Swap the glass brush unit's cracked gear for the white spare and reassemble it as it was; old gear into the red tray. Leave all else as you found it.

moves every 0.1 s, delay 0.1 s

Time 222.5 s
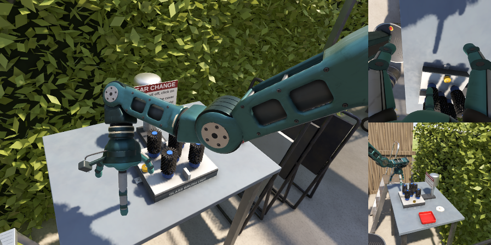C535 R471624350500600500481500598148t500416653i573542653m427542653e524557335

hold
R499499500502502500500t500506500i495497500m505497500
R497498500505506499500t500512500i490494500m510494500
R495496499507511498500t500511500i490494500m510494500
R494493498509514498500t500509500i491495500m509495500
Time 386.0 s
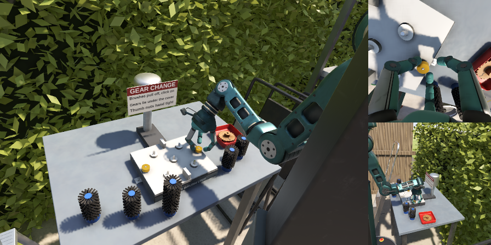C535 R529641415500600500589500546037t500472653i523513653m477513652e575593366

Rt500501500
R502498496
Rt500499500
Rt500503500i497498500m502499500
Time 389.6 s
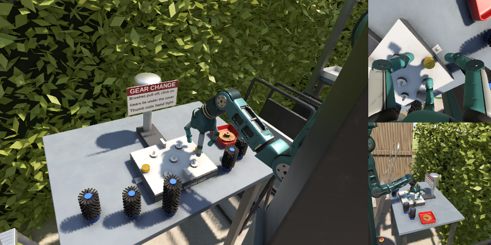C535 R528636412500600500579500439075t500454653i539523652m460523652e581596350

R527466505
R540474508
R548485509
R551492510
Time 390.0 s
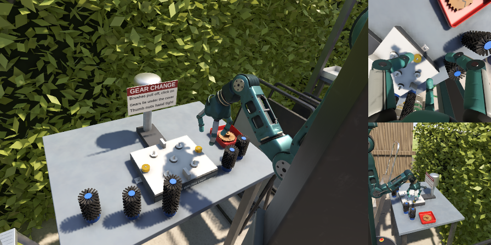C535 R541623414500600501579501439076t500454653i540523652m460523652e582596352

R551494510
R550495510
R548496510
R538501508
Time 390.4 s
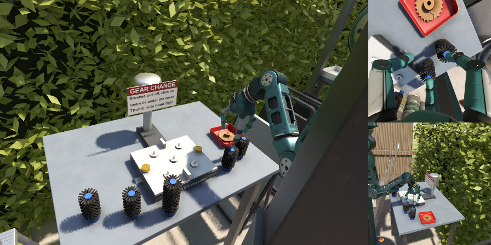C535 R563621418499600500579501439076t500454653i540523652m460523652e586597350

R525507505
R511507502
R503503501
hold
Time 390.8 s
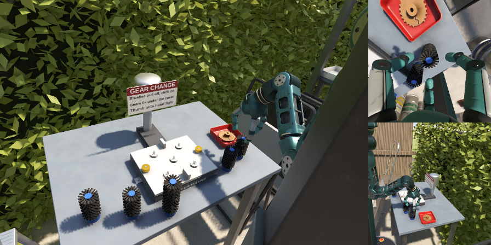C535 R572623420500600500579500439076t500454653i540523652m460523652e587597351

hold
R500512500t500503500i498499501m502499501
R500525501t500505500i496498501m504498501
R500536500t500505500i496498500
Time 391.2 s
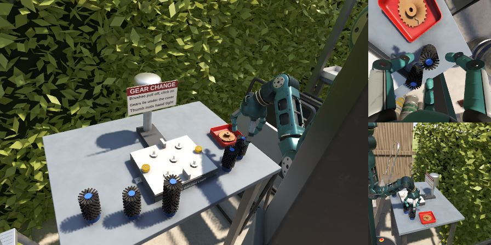C535 R572626420500600500579500439074t500455653i539523653m460523653e587597350

R499539500t500505500i495497500m505497500
R499536500t500505500i495497500m505497500
R500529500500500500500t500505500i495497500m505497500
R500516500t500506500i495497500m505497500
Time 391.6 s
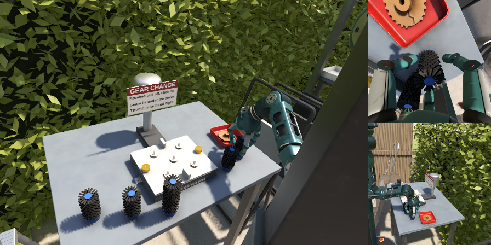C535 R572641420500600500579500439061t500462653i534519653m466520653e587597345

R500505500t500506500i495497500m505497500
Rt500506500i495497500m505497500
R500500500t500506500i495497500m505497500
Rt500501500i495497500m505497500
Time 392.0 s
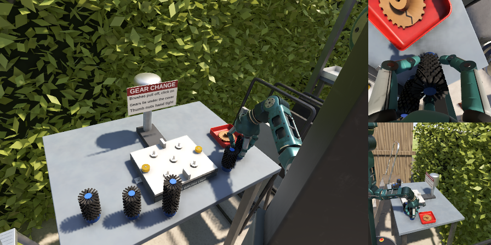C535 R572644420500600500579500439046t500469653i527516653m472516653e588597344

Rt500506498i492495497m508495497
Rt500520492i476486488m524486488
R500498500t500532484i464479476m537479476
R500490500t500534481i461477471m540477471
R500482500i461478473
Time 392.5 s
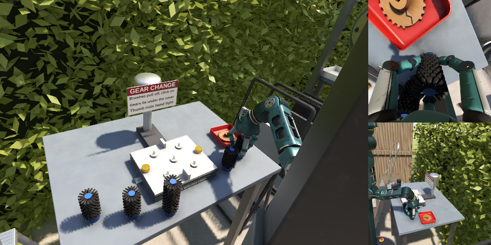C535 R572644420500600500579500439042t500471652i525515652m474515652e588597344

R500486501t500533482m539477472
R500494501
hold
hold
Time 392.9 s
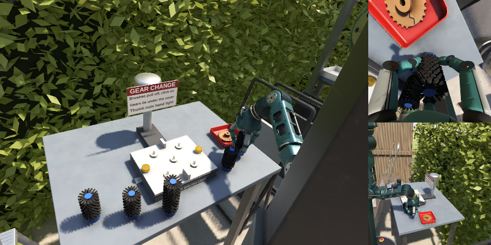C535 R572639420500600500579500439042t500471652i525514652m474515652e587597345

R498487499
R493474499
R479468499500498500500
R465471497500496500500
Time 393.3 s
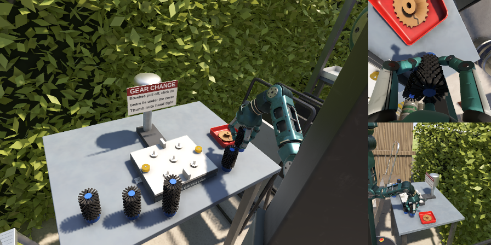C535 R570632420500600500579500439042t500471652i525514652m474515652e587597346

R454481496500494500500
R448491496499494501500
R446496496499494501500
R447497496500494501500
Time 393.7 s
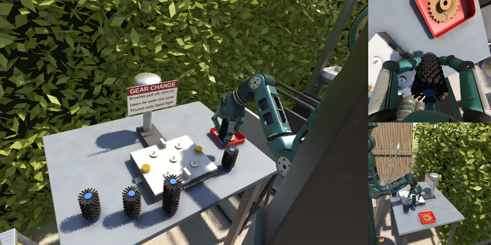C535 R550625419500600500584500446042t500471652i525514652m474515652e585596352

R448497495500493501500
R448497495500493501500
R447497496500494501500
R448498496500494501500
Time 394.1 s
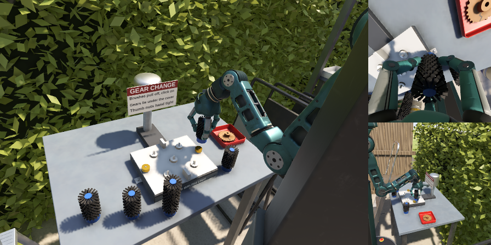C535 R527624417500600499589500454042t500471652i525514652m474515652e577595359

R454501496500495501500
R464506497500496500500
R480510498
R494512499500499501500
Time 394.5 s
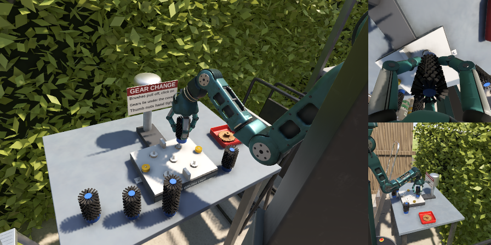C535 R509626416500600499592499460042t500471652i525514652m474515652e568592364

R501511500
R502509500
hold
R500501500
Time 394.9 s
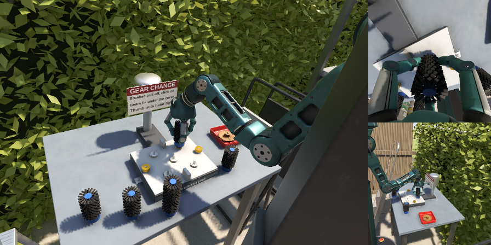C535 R509631416500600499592500461042t500471652i525514652m474515652e568592363

hold
hold
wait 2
R500506500
R500513500
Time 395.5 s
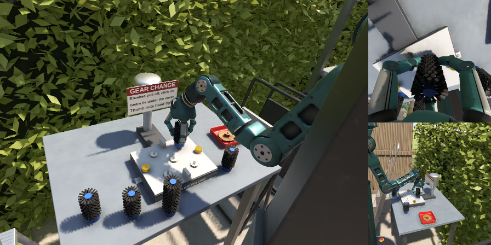C535 R509631416499600499592500461042t500471652i525514652m474515652e568592363

R500518500
R501520500
R501520500
R500518500
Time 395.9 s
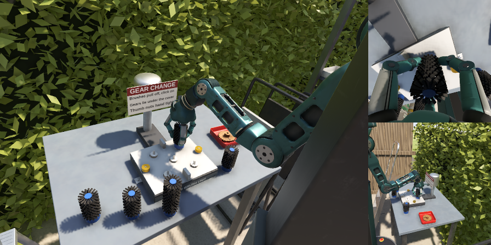C535 R509633416498600501592502460042t500472651i525514651m474515651e569592363

R500510500
R500502500
R500498500
R500496500
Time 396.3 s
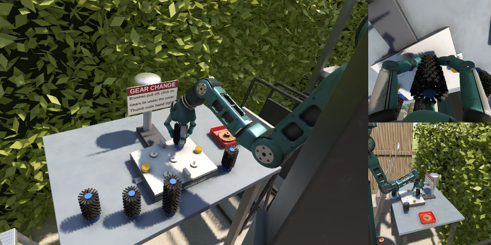C535 R509633416499600500592501461042t500471651i525514651m474515651e569593363

hold
hold
R500498500t500525488i469482482m531482482
R500499500t500509497i489493496m512493496
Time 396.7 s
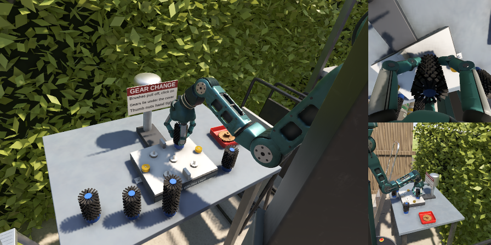C535 R509633416500600499592500461042t500471651i525514651m474515651e569593363

Rt500499500i500500501m500500501
Rt500499500i501500500m499500500
Rt500499499i501501499m499501499
Rt500499499i501501499m499501499
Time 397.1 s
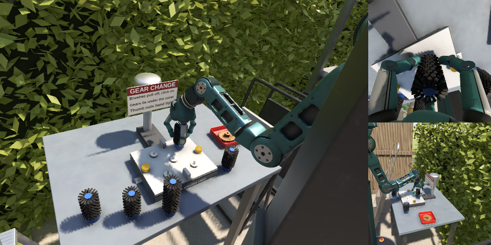C535 R509632416499600499592500461047t500469652i527516652m472516653e569592363

Rt500495500i505503500m496502500
Rt500488501i511506500m490506500
R501495500t500487501i511507500m489506500
R501489500i508505500
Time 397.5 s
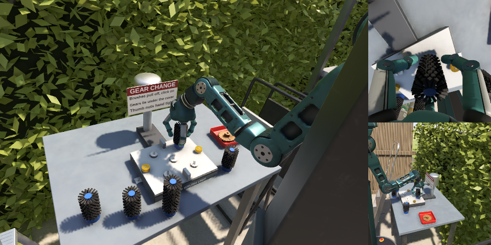C535 R509632416499600499592500461067t500458652i536521652m464521652e568592363

R500481500m496502500
R500474500
R500463500t500499500
R503457499
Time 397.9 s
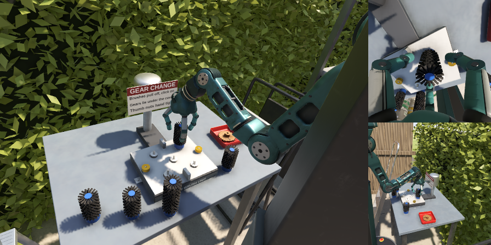C535 R509620416499600499592500461075t500454652i540523652m460523652e566591366

R517466495
R534481491
R545493488
R550498486
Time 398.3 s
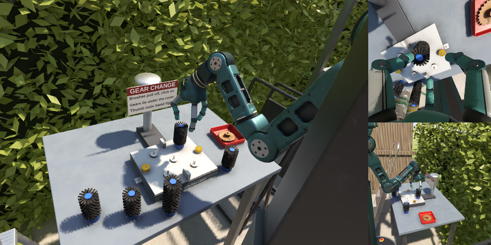C535 R518611413499600500592501461076t500454652i540523652m460523652e567591366

R550500486500500499500
R549500486
R548501486
R547504487
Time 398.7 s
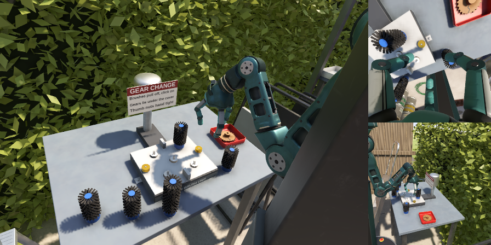C535 R539610407499600500592501461076t500454652i540523652m460523652e579595357

R543514489
R536524490
R522528493
R509526497
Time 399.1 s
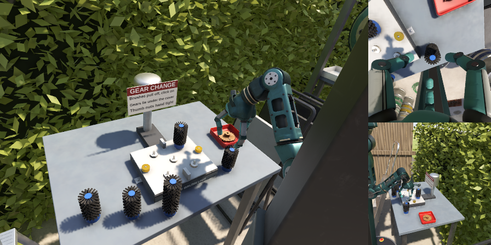C535 R556617402499600500592501460076t500454652i540523652m460523652e587597345

R502516500
hold
hold
hold
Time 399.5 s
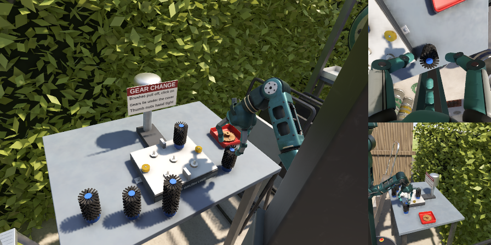C535 R557623402500600500592500461076t500454652i540523652m460523652e588597339

R500512500t500503500i498499500m502499500
R500525500t500505500i496498500m504498500
R500536499
R500539499t500504500i496498500m504498500
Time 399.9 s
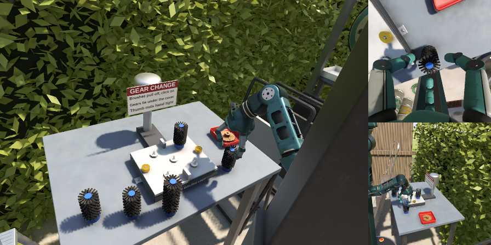C535 R557630402500600499592500461070t500457652i538522652m462522652e589597337

R500536499t500504500i496498500m504498500
R500529500t500504500m504498500
R500517500t500504500i496498500m504498500
Rt500504500m504498500
